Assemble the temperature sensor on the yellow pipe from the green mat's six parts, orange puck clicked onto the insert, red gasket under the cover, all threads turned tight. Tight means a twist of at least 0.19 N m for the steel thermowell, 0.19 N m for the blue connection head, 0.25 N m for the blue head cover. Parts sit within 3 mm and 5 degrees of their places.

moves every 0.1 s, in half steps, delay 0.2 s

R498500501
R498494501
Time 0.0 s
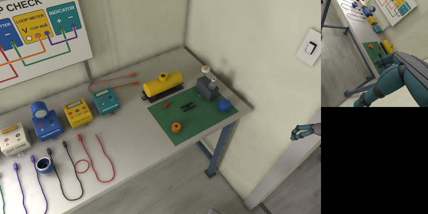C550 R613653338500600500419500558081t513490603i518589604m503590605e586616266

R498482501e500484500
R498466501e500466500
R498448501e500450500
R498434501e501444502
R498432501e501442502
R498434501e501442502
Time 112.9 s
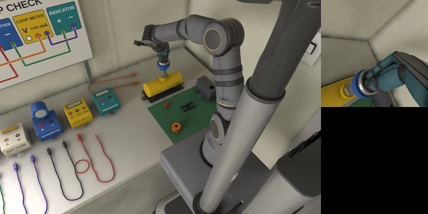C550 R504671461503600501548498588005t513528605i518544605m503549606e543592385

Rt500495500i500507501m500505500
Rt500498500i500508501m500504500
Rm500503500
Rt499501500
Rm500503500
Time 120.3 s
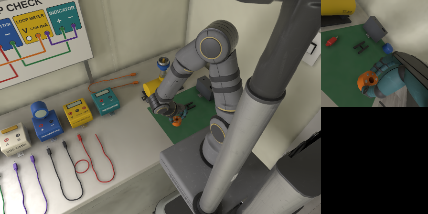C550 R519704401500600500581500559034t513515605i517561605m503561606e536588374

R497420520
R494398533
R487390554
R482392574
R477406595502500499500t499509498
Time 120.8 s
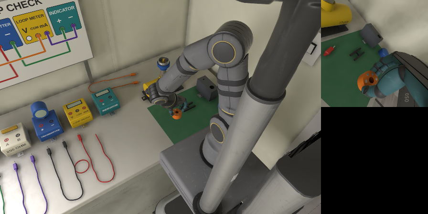C550 R518687406500600500581500559033t513515605i517561605m503561605e544583363

R475416609t499510498i500494499m501496499
R473426617t499511498
R471430621i500493499
R472432623t501511499
R471432624
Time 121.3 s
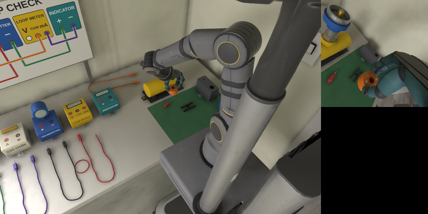C550 R513671427500600500581500559033t511515604i518561605m504561606e545584365

R471432624
R472436623503500500500
R471446621
R474462615e475546575
R480494588503500500500e479542564
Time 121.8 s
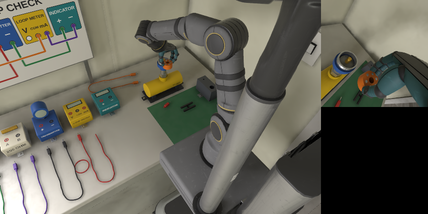C550 R508659452500600501581499559033t512515605i518561605m504561606e541589378

R487520558
R494532529
R497530512
Rt502512498
hold
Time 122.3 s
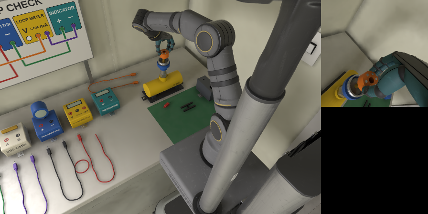C550 R505662461500600502581499559033t512515605i518561605m504561606e538595387

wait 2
R501500502
hold
R500504500t501508499i499495499m500497499
R500512497501500502500
R500518497
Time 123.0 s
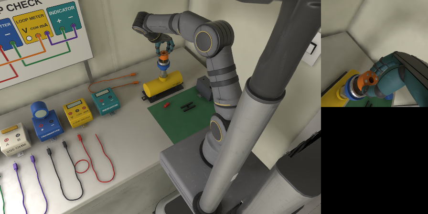C550 R505663461500600502581499559033t513515605i518561605m504561606e538596388

R502522499
R500524500
R500526500
R500522500
hold
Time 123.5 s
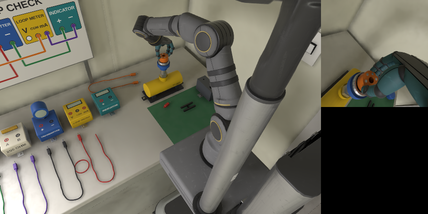C550 R505668461500600503581499559034t513515605i517561605m504561605e537596388

hold
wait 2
Rt500504500i500498500m500499500
Rt501500500i500499500m500499500
Rt500499500i500501500m500501500
Rt500499500i500502500m500502500
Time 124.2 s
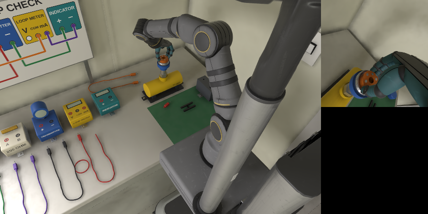C550 R505669461500600503581499559035t513514605i517562605m504561606e537596389

Rt500498500i500503500m500503500
Rt500497500i500503500m500503500
Rt500495500i500505500m500506500
Rt499497500
hold
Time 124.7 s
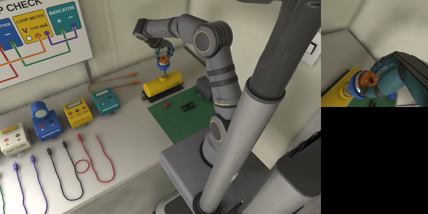C550 R505669461500600503581499559043t513510605i517566605m504566606e537596389

hold
R500496500
R500492500497500500500
R497484500494500499500
R500480500
R500480500
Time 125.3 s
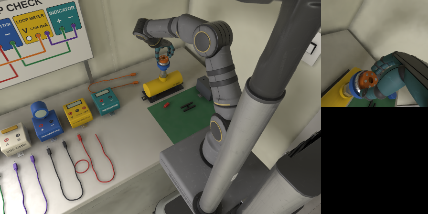C550 R505668461500600502581499559047t513509605i517568605m504569606e537596389

hold
hold
hold
Rt500504500i500494500m500494500
Rt500510500i500489500m500488500
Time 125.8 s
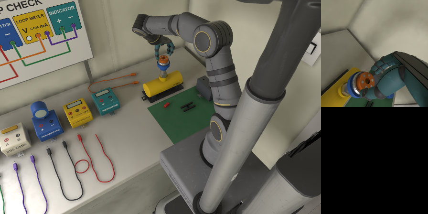C550 R505666461500600500581500559047t513509605i517569605m504569606e537596388

Rt500511500i500488500m500487500
Rt500511500i500489500
Rt500505499i500494499m500494499
Rt500506499i500496499
Rt500503499
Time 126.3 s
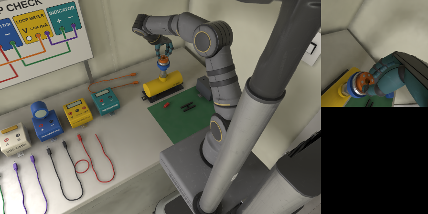C550 R505666461500600500581500559020t513521605i517554605m504555606e537596388

Rt501507498i500496499m500498499
Rt500502500i500500501m500499500
Rt500503500i500499500m500499500
Rt499498501i500502501m500501501
Rt500502500i500498500m500499500
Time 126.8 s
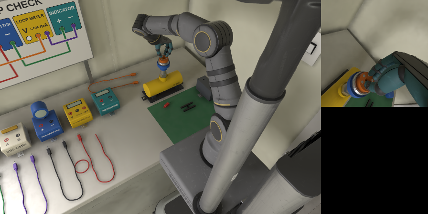C550 R505666461500600500581500559012t513527604i517551605m504552605e537596388

R501502502t500499500i500501500m500501500
R501506502
R501512502m500501500
R500514500
R500514500
R500514500
R500516500t500503500i500499500m500499500
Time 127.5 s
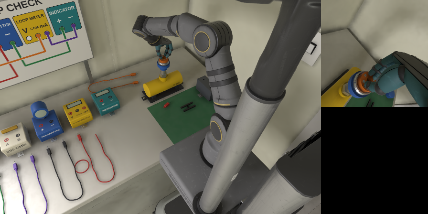C550 R505667461500600501581500559014t513526604i517552605m504553605e537597389

R500518500t501508498i500496499m500498499
Rt501513496i500492498m500496499
R501518502t501513496
R498510501t500507498i500495499
R496498498t500496501i500501500m500502500
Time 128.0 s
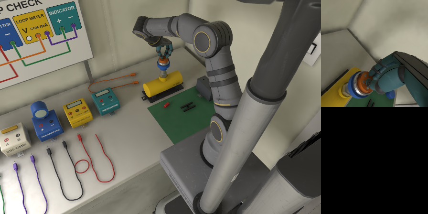C550 R506668461500600501581499559001t514536601i518549604m504549604e537597389

R495486496t499486503i500508501m500508501
R496474498t499478503i500515501m500515501
R498470501t499477502i500520501m500518501
R501478502t500478501i500520501m500519501
Rt500480500i500518500m500518500
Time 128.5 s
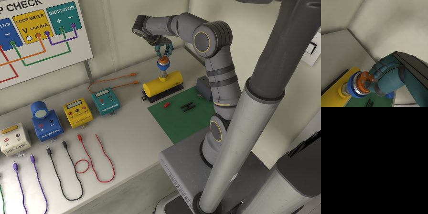C550 R505664461500600500581500559038t513515604i518566605m504566605e537596388

Rm500512500
hold
Rt500497500
hold
Rt500499500i499502500m500495499
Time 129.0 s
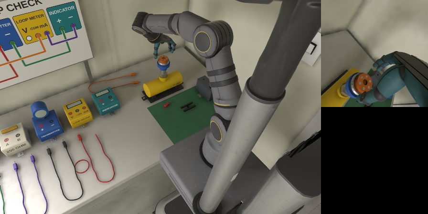C550 R505664461500600500581500559070t513498604i518580605m503580605e537596388

Rt500496500i498505500m500477493
Rt500494499i496507499m501461475
Rt500493499i496506499m502464462
Rt500495499
hold
Rm500498494
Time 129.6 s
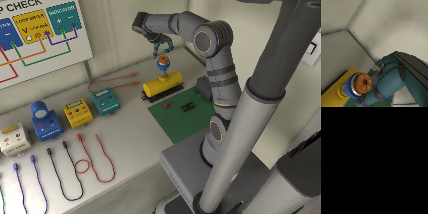C550 R505664461500600500581500559060t513490603i513589604m505537570e537596388

Rm500500496
hold
hold
hold
R498478497501492502500t500508501i499496501
R492460489504484502500t500510499i499491498
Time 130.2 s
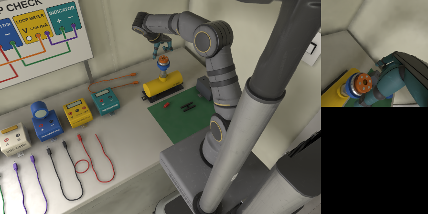C550 R505664461500600500581500559060t513490603i513588604m505537563e537596388

R474458464505474504500t500508498i500489494
R457476437506466505500t500506495i500497497
R438506414507462507500t500504496i500499497
R428530399506462508500t500505500i500497500m500500499
R423548393506462508500t500500498i500498497
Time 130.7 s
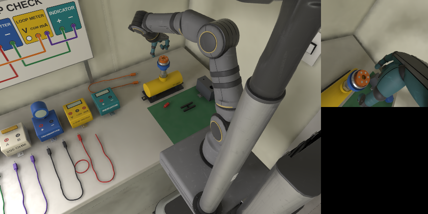C550 R499659453497600503570500572042t513502600i512578602m505537563e540590380

R421554389504462509500t500503499i500498501
R421558389504462509500t500508498i500494501m500500498e496492473
R422558391504462509500t500501500i500499500m500500501
R422558391504464509500t500503500i501495498m500500499
R421558392503464510500t501507500i501492498m500500497
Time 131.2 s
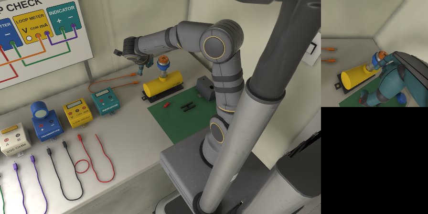C550 R481670430490599506547499588034t513508599i513572601m505537562e539587372

R419558390503462510500t501509499i501490498m500500497
R421558392503462510500i500495499m500500497
R422558391501462509500t500502500i500499500m500500497
R422558391500462510500t499490499i499513499m500500504
R422558391500462510500t498489500
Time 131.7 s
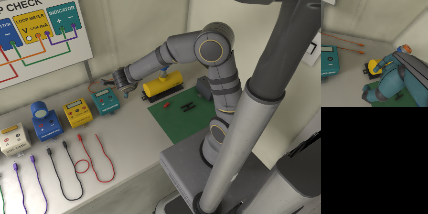C550 R466680411483598505526499597021t514516598i513563599m505537557e533589371

R422556391500464510500t498491499
R422556391500464510500t499495500e440536506
R421556392498464511500i500501500e437540505
R421558392498462511500e435546502
R421558392498462511500t501499499
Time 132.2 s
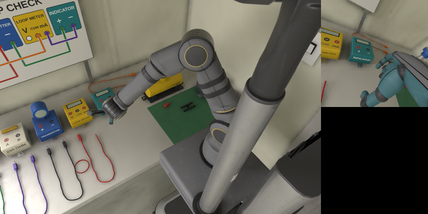C550 R448693387475597500499500600040t512504598i513576598m505537562e522595372

R421558392498462511500
R422558394497462512500
R423556395497462512500
R426554400497464512500
R437546415497470510500
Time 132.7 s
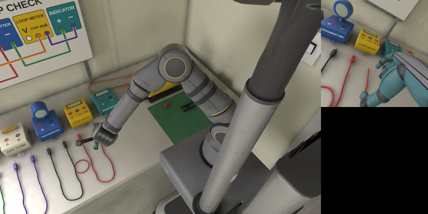C550 R432705366470595491473500596040t513503597i513576598m505537562e508605370

R450536433497476507500
R466524456499484506500
R477514472498488504500
hold
hold
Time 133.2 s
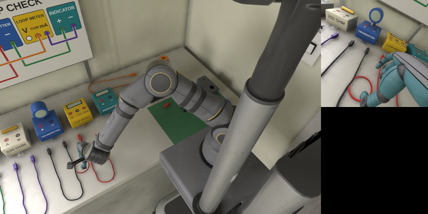C550 R423711354468594486460500592040t513503597i513576598m505537562e501614366

hold
hold
R501518502
R503536500
R503550500
R501548502
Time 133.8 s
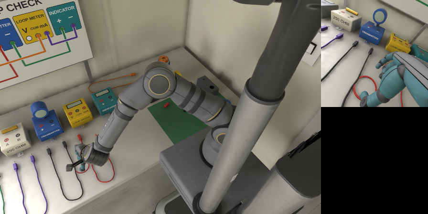C550 R423713354468593485459500591040t513503597i513576598m505537562e500615366

R501538502
R501528502
R501518502
R501514502t500502498i500497497
R501510502t500505494i500495494
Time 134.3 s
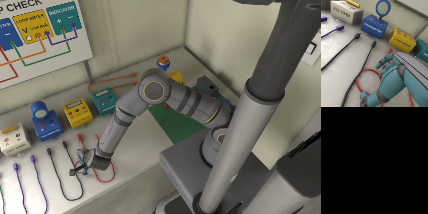C550 R423721354468593485459500591040t513503597i513576598m505537562e497620366

R501510502i500495494
R501508502t499504496i500496496
R501506502t500502500
Rt500504501i501494499m500500498
Rm500500497
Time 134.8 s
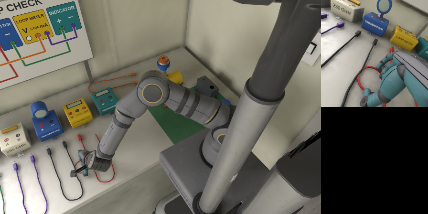C550 R423723354467593485459500591034t513508592i513571591m505537562e496622365

Rt499505500i501493499
Rm500500497
R501498502
R501492502
R506488505m500500497
R512486506
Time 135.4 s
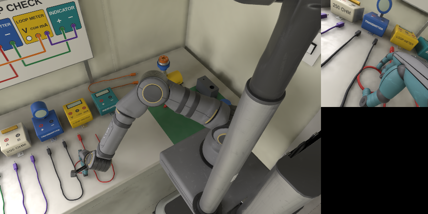C550 R423722354467593485459500591034t513507592i513571591m505537558e496621366

R513482508
R509476506m500501498
R504468502
R501458502
R501454502
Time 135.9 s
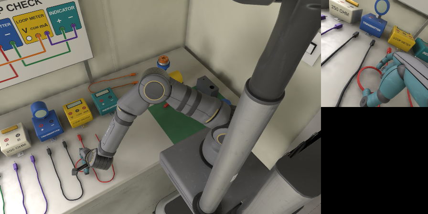C550 R424719355467593485459500591034t513507593i513571592m505537555e498618366

R501454502
R501466502
hold
R501490502
hold
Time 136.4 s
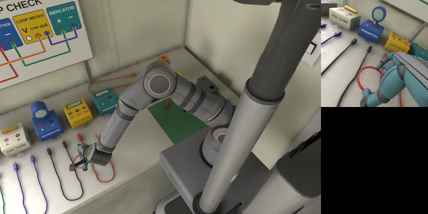C550 R424711355467593485459500591034t513507593i513571591m505538554e501613366

hold
hold
R502476503e509488506
R503448505e521472509
R510412515
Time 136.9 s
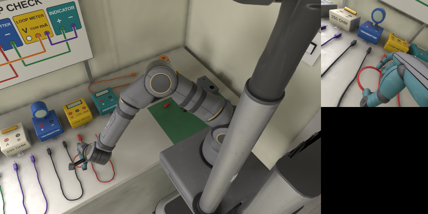C550 R424710355467593485459500591034t513507593i513571592m505538554e502612367

R519386526
R534378547
R548382564
R563400585
R574418600
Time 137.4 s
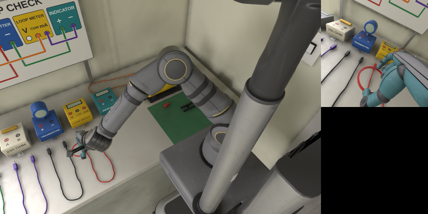C550 R430688362467593485459500591034t513507593i513571592m505538554e514599369

R582440611
R586456618
R590468620
R592474621
R593476623498500501500
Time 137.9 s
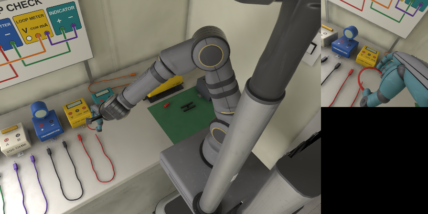C550 R444678381467593485459500591034t513507593i513570592m505538554e534587366

R589476621
R583476613
R576478603
R571480596
R567482594
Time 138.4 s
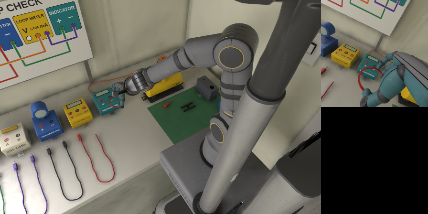C550 R462674403467593484459501591034t513507593i513570592m505538554e546583360

R566480593502500499500
R571480599
R578476609500500500500
R586474618
R590472623
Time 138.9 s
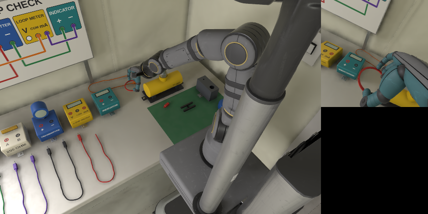C550 R477670424467593484459501591034t513507593i513570592m505538554e552583363

R593474623e575524564
R593476623
R592476621
R590476620
R577488605
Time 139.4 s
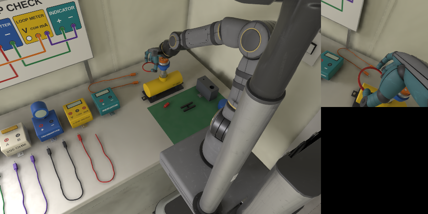C550 R493665445467593483459501591034t513507593i513570592m505538554e566587375

R561506582
R540518555
R522524531
R510518515
R503512505
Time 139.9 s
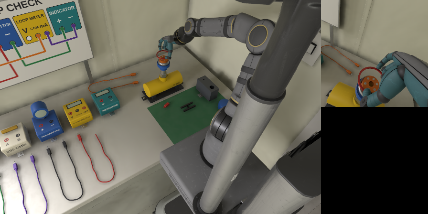C550 R505665460467593483459502591034t513507593i513570592m505538554e573593384

hold
hold
hold
R500500500498500501500
R499506498497500502500
R496512498493500505500
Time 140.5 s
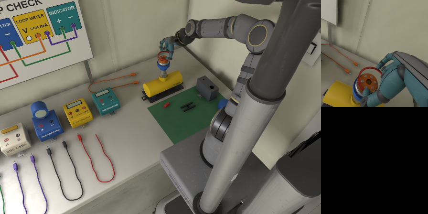C550 R505667461467593484459501591034t513507593i513570592m505538554e573594385

R496520498
R497526500
R499526498
R500524500497500500500
R500520500
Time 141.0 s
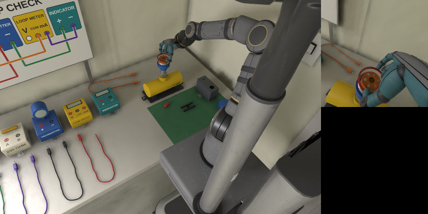C550 R505671460465592481459503591034t513507593i513570592m505538554e574596387

R498518501t500504499i500496500
R501514502500500500500t500501500i500499500
R500508500t500499501i500500501
R500500500t500498502i500501502
R500492500t500497503i500503503
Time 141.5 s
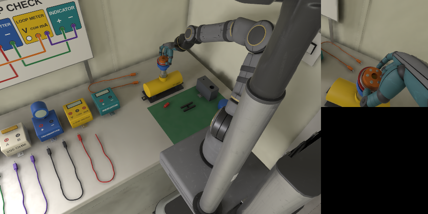C550 R505674460465592480459504591034t513507593i513571592m505538554e574597388

R500482500t500497503i500503503
R500472500t500497503i500504504m500500501
R500464500m500499504
R498460501i500501502m500499506
R498464501m500499506
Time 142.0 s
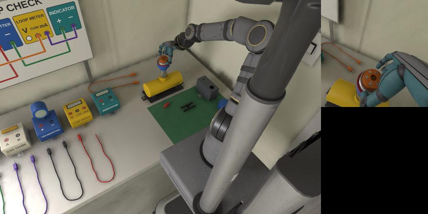C550 R505671460465592480459504591041t513503597i513576597m505537555e574596387

R498474501m500500504
R501484502
Rm500500501
Rm500500501
hold
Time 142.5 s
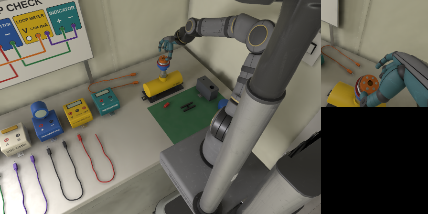C550 R505666460465592480459504591041t513503597i513576598m505537561e573594385

hold
Ri500501501m500500501
Rt500497503i501504504m499501510
Rt500493506i503509506m499509527
Rt501489506i504511505m498533539
Rt501491503i504508502m499550531
Rt500495500m499538515
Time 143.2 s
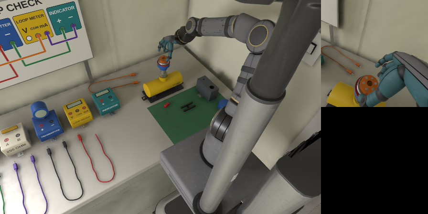C550 R505666460465592480459504591058t513495603i515586604m504546590e573594385

Rt499498499m500524502
Rm500510500
Rm500506500
hold
hold
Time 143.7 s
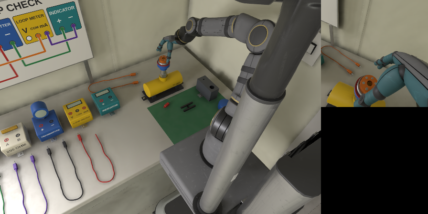C550 R505666460465592480459504591081t513490603i517588605m503590606e573594385

R504478499t500507502i500498501m500498500
R514460495i500495501m500495500
R544464483502496499500t500506501
R576486473502494496500i500496500m500496500
R604520463504492495500t500501500i500501500m500501500e564500452
R616542459503492493500t500505501i500498500m500499500e572510453
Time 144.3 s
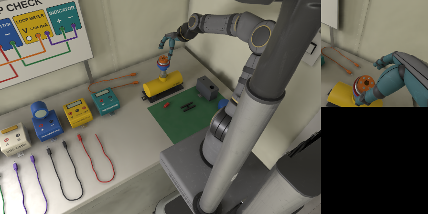C550 R510661458466592481458503591074t513497605i517582606m503585606e576592380

R619558457503490493500t500501500i500499500m500498500e577518457
R619562457503490493500t500502500i500499500m500499500
R618564455504486492500t500505500i500498500m500498500
R618564455507484490500t500498500i500500499m500498500
R616564456508480487500
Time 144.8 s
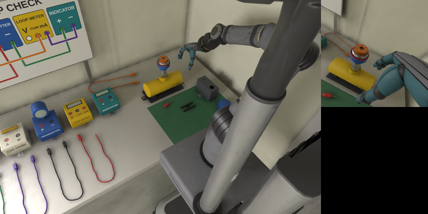C550 R535672448472594481451503587068t513501605i517580606m503583605e590596371

R616564456511478485500
R616566456513474483500
R618566455514472482500
R618566455516470481500
R616566456516470481500
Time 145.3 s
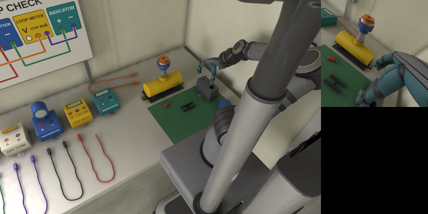C550 R559685439484598486438501578072t513497605i517581605m503582605e602603361

R604574460519468482500
R590582465520468483500
R563580475517472486500
R539572482513478488500
R517554493509486491500
